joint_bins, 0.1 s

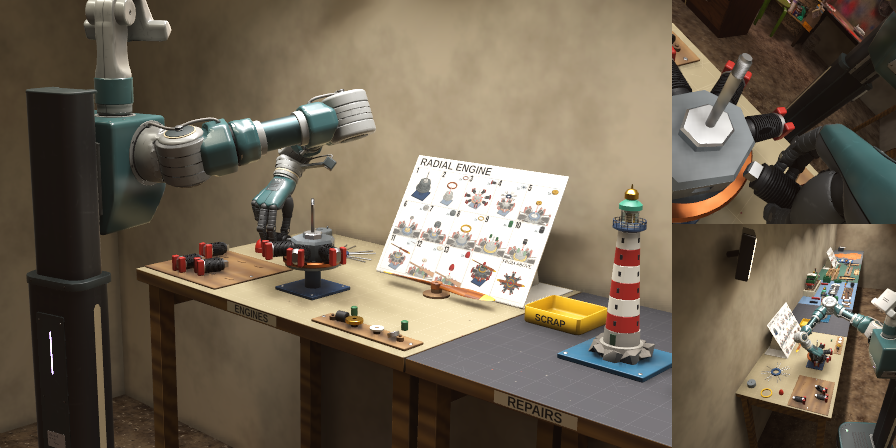R joints 106 42 -119 102 -50 93 53, 399 -156 905, -2 0 -100, -100 4 2, 28, tips 15 25 124, 23 68 125, 6 67 125, -10 42 56, -22 42 51. Torso joints 638. Base. Camera -1440 -1361 1433, 85 48 -22, 50 -87 0

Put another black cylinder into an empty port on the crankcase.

128 129 128 129 126 128 126 35 128 128 128 128 128 128 128 128 128 128 128 128 128 128 128 128 128 128 128
